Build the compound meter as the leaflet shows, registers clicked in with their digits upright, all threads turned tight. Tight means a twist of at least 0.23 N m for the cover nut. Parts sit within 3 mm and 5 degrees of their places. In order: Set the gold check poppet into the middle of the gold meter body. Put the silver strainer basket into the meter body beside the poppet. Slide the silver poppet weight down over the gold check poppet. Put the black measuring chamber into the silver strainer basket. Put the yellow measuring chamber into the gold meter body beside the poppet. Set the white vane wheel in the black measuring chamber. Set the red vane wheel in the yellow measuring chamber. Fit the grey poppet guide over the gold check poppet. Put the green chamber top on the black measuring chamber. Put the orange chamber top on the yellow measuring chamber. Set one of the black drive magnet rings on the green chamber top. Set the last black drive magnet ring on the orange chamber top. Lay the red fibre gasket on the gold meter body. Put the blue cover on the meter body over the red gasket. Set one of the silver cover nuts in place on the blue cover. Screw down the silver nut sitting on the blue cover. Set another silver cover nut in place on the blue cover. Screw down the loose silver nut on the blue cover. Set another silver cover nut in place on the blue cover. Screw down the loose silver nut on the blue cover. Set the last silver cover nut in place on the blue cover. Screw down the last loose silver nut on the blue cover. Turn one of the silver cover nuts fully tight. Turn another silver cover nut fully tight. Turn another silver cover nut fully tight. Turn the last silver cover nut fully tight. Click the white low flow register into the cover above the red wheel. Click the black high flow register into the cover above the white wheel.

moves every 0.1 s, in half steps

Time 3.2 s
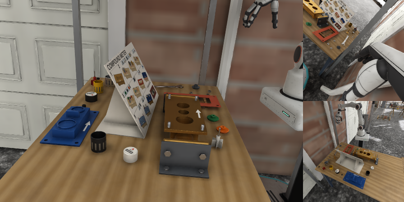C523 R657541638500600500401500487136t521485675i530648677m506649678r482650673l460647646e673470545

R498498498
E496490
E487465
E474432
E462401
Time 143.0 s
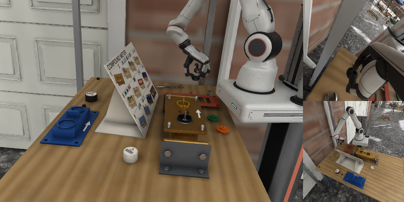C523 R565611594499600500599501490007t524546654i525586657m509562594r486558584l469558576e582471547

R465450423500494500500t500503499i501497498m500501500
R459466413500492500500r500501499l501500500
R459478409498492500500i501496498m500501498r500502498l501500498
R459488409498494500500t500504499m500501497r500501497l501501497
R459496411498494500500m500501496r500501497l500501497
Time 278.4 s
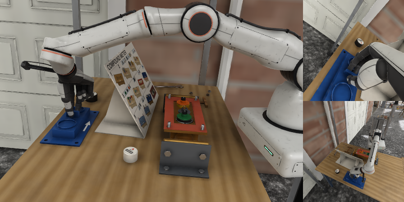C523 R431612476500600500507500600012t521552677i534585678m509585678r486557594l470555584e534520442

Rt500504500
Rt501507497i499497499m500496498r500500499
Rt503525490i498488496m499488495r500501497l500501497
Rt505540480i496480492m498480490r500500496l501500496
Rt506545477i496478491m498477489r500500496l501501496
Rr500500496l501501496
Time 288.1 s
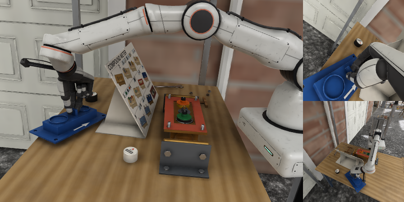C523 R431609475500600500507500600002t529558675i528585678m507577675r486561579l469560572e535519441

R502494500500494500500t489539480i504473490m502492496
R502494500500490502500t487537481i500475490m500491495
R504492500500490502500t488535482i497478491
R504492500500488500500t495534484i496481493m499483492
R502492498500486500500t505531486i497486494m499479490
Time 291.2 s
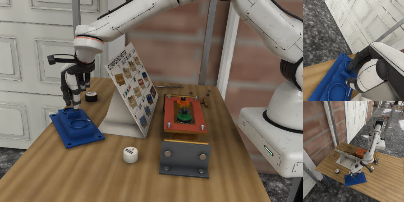C523 R433603474500600500445500583027t522542677i534590678m509590678r486557594l470555584e549493445

R498514506500508500500
R498520504
R500522502500502500500
R502520500
R502520500
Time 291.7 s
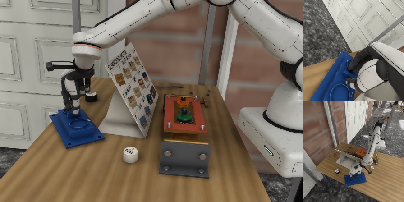C523 R432609475500600500448500586027t522542677i534590678m509590678r486557594l470555584e546497445

R502516500
R502512500
R502508500
R502506500
hold
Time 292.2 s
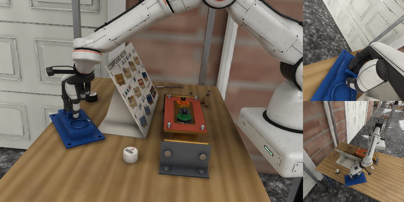C523 R432612475500600500448500586027t522542677i534590678m509590678r486557594l470555584e545498445

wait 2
Rt500506499i500496500m500496500
hold
Rt500506500i500496500m500496500
Rt500503500i500495500m500495500
Rt500503500
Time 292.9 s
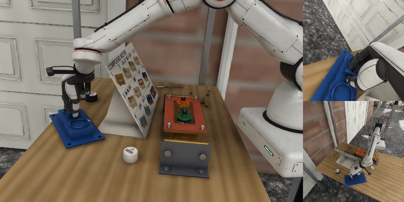C523 R432612475500600500448500586015t522549677i534585678m509586678r486557594l470555584e545498445

Rt500504500i500495500m500495500
Ri500498500m500495500
Rt499501500i500501500m500495500
Rt500506498i499496499m500498499r500500499
Rt502522492i498489496m499492495r500501496l500501497
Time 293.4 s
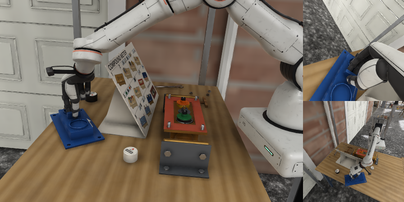C523 R432612475500600500448500586010t522550677i534582678m509580678r486557594l470555584e545498445

Rt504535485i497483493m499486491r500500496l501500496
Rt504538483i496482492m499483491r500500496l501501496
Ri496482493r500500496l501501496
Rt504536484r500500496
Ri497481493r500501496l500501497
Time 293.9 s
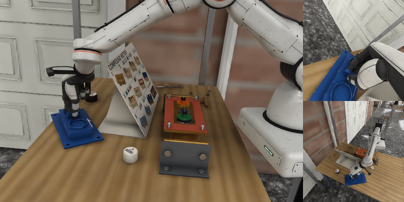C523 R432612475500600500448500586006t522553676i533581678m509580677r486557587l470557579e545498445

Rr500501496l500501497
hold
Rr499501496l500501497
hold
R502496500r499501497l500501497
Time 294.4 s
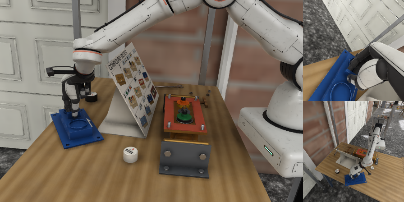C523 R432612475500600500448500586006t522553676i534580678m509580677r486558582l469558574e545498445

hold
R502494500r500502498
R502492500
R502492500500500500500
R502490500
R502488500
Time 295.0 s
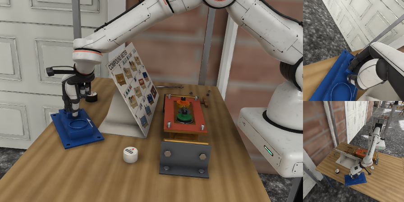C523 R432612475500600500449500586006t522553676i534580678m509580677r486560580l469559572e545498445

hold
R500486500
R500486500
R502484500
R502486500
